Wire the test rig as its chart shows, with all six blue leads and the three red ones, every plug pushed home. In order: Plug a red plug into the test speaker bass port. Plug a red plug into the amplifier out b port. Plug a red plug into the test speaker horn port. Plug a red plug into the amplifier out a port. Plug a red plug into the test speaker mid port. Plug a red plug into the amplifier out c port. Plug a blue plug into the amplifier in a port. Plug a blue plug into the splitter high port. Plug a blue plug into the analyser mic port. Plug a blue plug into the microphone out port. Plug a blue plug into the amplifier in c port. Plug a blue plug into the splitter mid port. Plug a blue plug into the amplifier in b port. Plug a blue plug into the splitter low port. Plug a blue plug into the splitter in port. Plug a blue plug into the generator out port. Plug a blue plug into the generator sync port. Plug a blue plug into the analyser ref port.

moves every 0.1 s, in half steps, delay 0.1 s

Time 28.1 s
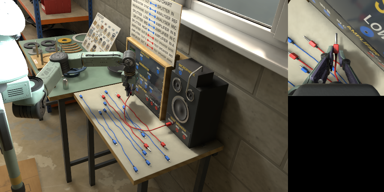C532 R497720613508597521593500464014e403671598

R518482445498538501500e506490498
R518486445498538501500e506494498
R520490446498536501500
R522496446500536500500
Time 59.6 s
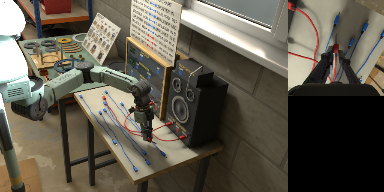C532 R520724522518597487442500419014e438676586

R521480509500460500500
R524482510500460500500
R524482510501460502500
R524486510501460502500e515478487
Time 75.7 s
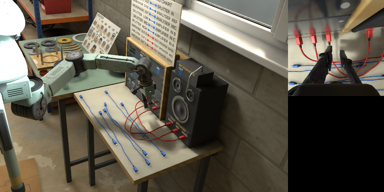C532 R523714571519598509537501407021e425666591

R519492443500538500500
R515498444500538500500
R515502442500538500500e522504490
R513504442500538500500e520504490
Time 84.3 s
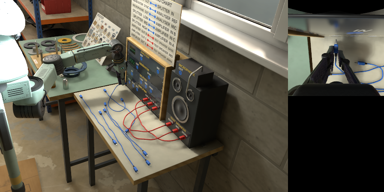C532 R483722647517598509550499413011e394675599

hold
R502496501502498499500
R504492505502496499500
R508494506
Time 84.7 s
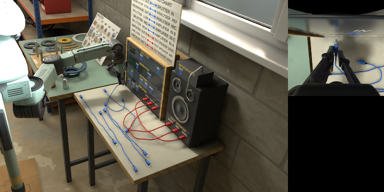C532 R483721648517598510550500414011e394675599

R513498509
R515500508501500498500
R515500510
R517500510
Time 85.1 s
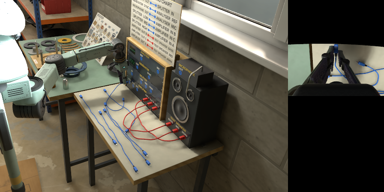C532 R485721649518598510551500414011e396675599

R520502511503500497500
R517502510
hold
hold
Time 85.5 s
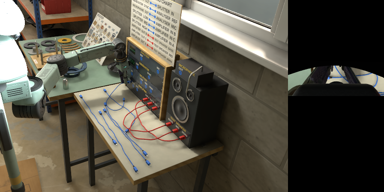C532 R486721650517598510551500414011e399675598

hold
R507500504501500498500
R502500501
R502500499
hold
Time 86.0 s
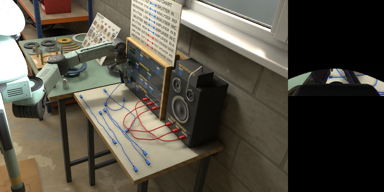C532 R486721650517598510551500414011e399675599

hold
R509500504501500498500
R515502508503500495500
hold
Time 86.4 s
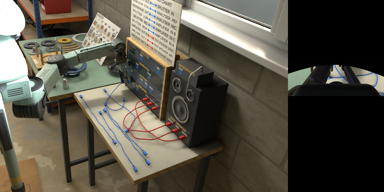C532 R486721650518598510551500414011e399675599

R515504508
R515502508e502496499
Re502494499
R502500501502500499500
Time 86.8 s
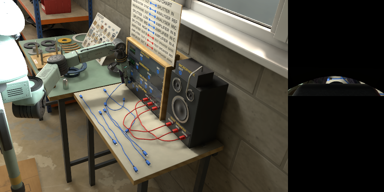C532 R487721651518598511551500414011e399675598

R495498497500500500500
hold
R495498497
hold
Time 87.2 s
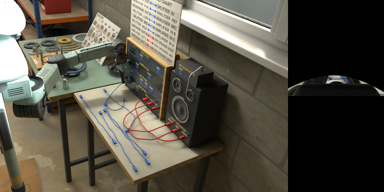C532 R487721651519598511552500414011e398675599

hold
R495498497499500502510
hold
hold
hold
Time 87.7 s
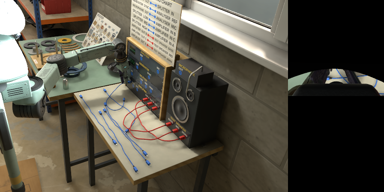C532 R487721650518598511552500414018e399674599

hold
hold
R495492495
R482478488
R471466479500496500500
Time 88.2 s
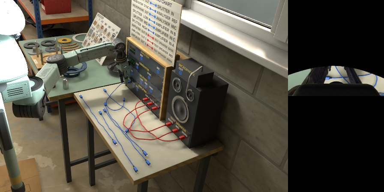C532 R486720650518598510552500414021e398674599

R468466469500488500500
R476472461500478500500e465482500
R490482459498468501500e474482497
R500488456498462501500
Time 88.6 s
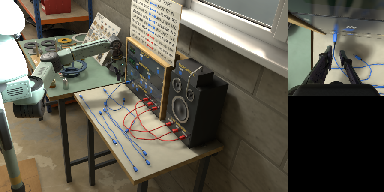C532 R481714644517598513558500419021e390671599

R503496458500462500500
R502504456500462500500
R504510457498462501500
R507514459498462501500e504494499
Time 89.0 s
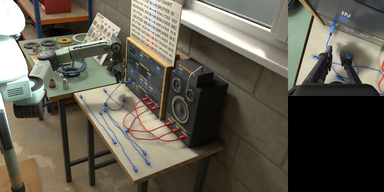C532 R481712635513598517579500438021e388670598

R509520460498462501500
R510522462499462498500
R512526463500462500500
R513526465500462500500
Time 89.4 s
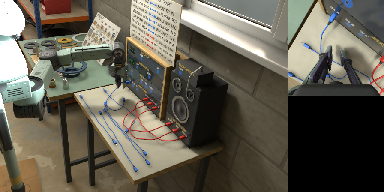C532 R483716626509598519593499462021e389669598

R517526464500460500500
R514524469500464500500e523504500
R513522473500468500500e525502499
R510518478500476500500e518500499
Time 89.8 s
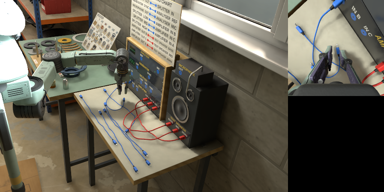C532 R485722619503598521599500489021e394671599

R508514483500482500500
R506508490499490498500
hold
hold
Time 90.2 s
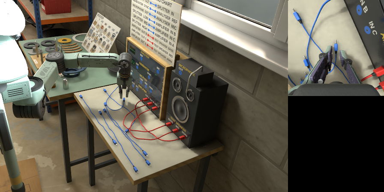C532 R487725616500598522600499503021e397671598

hold
R500512500502500501500
R499524498505498503500
R499528498505500503500
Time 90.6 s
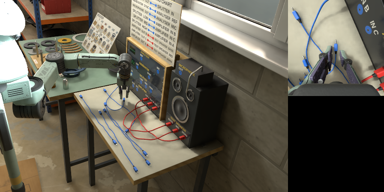C532 R487726616500597523600499503021e397672598

R499526498504500501500
R499524498
R500520500
R498512501
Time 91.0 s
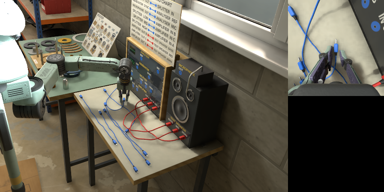C532 R487732615499597525600500503021e397674599

hold
hold
R500500500500500500479
hold
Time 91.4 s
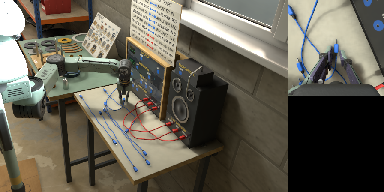C532 R487732615499597525600500503021e397675599

hold
hold
hold
hold
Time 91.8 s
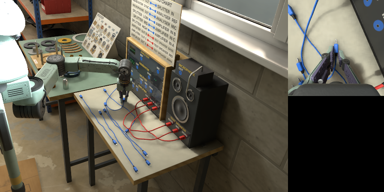C532 R487732615499597525600500503011e397675599

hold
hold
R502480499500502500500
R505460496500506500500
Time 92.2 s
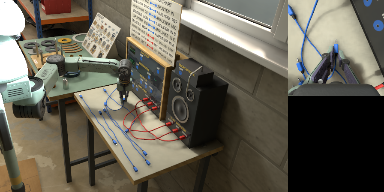C532 R487732615499597525600500503011e397675599

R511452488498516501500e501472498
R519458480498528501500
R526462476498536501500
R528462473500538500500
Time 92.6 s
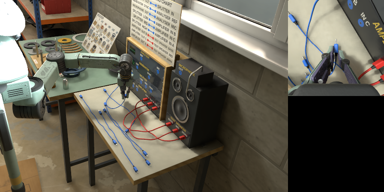C532 R490723612503597524599500489011e398671598

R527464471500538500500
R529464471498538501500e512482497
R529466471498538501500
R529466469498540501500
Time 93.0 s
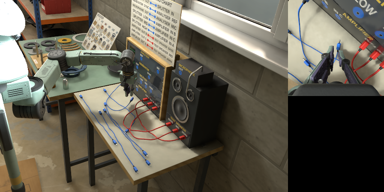C532 R496715607509597522592500462010e401668598

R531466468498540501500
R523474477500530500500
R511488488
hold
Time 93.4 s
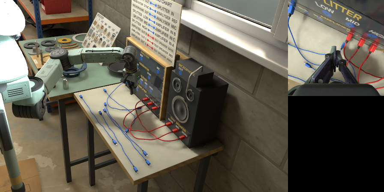C532 R501709601513597519580500441000e404666597

hold
R499506498499508502516
R501514496497516503500
R500524494493524506500
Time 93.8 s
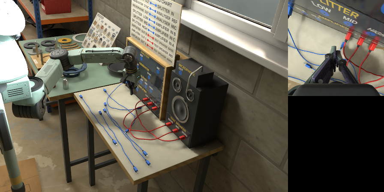C532 R501710601513598518578501437001e404666597

R500530492492530509500
R501532489492534509500
R501534489492536509500
R499534490493536510500e510512499
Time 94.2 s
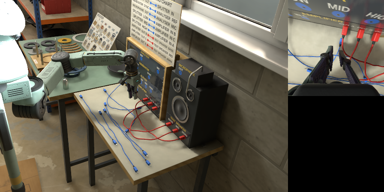C532 R501716599511599510563501422016e405670597

R499534490493536512500
R499532490495534512500
R499530490494532510500
R500526492496528507500
